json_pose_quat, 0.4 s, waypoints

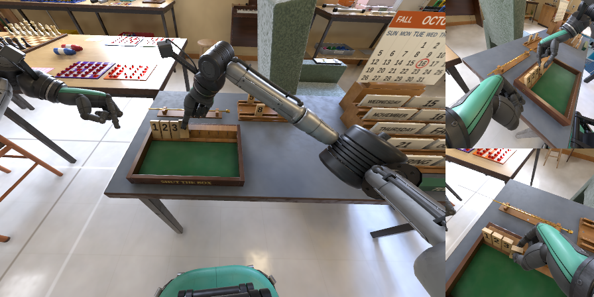R 584 74 74, -30 45 -84, 94 -1 -34, 1, tips 15 34 124, 16 56 125, 7 45 63, -11 42 56, -22 42 51. L 573 272 84, -53 -48 -70, -75 64 13, 0, tips 21 -44 81, 18 -48 125, 6 -43 74, -10 -40 66, -22 -39 60. Base. Head -5 33. Camera 220 -8 387, 63 -7 -77, -8 -100 3
{"right": {"position": [0.584, 0.074, 0.074], "rotation": [0.277, -0.709, -0.647, -0.040], "gripper": 0.001, "thumb": [0.015, 0.034, 0.124], "index": [0.016, 0.056, 0.125], "middle": [0.007, 0.045, 0.063], "ring": [-0.011, 0.042, 0.056], "little": [-0.022, 0.042, 0.051]}, "left": {"position": [0.573, 0.272, 0.084], "rotation": [0.371, 0.408, -0.827, 0.105], "gripper": 0.000, "thumb": [0.021, -0.044, 0.081], "index": [0.018, -0.048, 0.125], "middle": [0.006, -0.043, 0.074], "ring": [-0.010, -0.040, 0.066], "little": [-0.022, -0.039, 0.060]}, "base": [0.000, 0.000, 0.000], "head": [-0.086, 0.574]}

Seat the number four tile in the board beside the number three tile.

{"right": {"position": [0.589, 0.073, 0.065], "rotation": [0.266, -0.708, -0.652, -0.046], "gripper": 0.000, "thumb": [0.016, 0.045, 0.121], "index": [0.018, 0.046, 0.122]}, "left": {"index": [0.017, -0.048, 0.124]}}
